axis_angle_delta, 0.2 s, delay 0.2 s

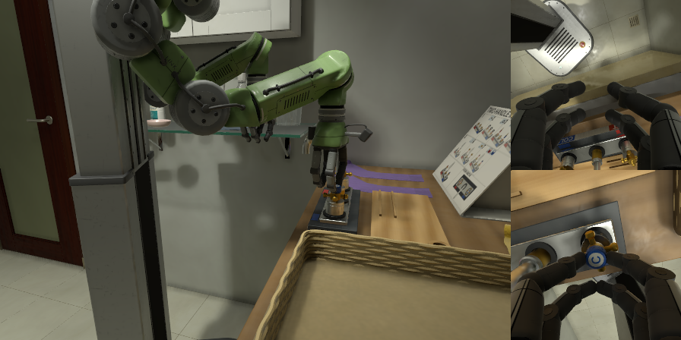R 387 -91 116, 0 0 -100, -61 -79 0, 19, tips 18 -17 147, 18 18 146, -18 7 143, -18 -6 143. L 243 170 191, 0 0 -100, 70 71 0, 24, tips 18 20 147, 18 -20 147, -18 -20 147, -18 20 147. Base. Camera 155 -793 345, 8 96 -26, 100 -9 -1

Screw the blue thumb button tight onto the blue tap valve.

right position: 1.5 0.6 -0.1; rotation: 0.00 0.00 -1.00 55.4; gripper: 0.4; thumb: 0.0 1.2 -0.5; index: 0.0 -1.6 -0.6; middle: 0.0 -0.6 -0.3; ring: 0.0 0.6 -0.3
left position: 0.0 0.0 0.0; gripper: 2.4; thumb: 0.0 0.0 0.1; index: 0.0 0.0 0.0; middle: 0.0 0.0 0.0; ring: 0.0 0.0 0.0
